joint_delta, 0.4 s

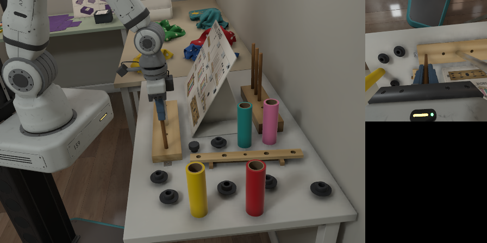R joints -13 14 138 1 27 -8, 392 79 147, 0 1 -100, -35 94 0, 11. Torso joints 531. Camera 734 -673 623, -30 80 -53, 95 29 -9

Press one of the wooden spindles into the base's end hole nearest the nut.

R500521503501476499489 T499
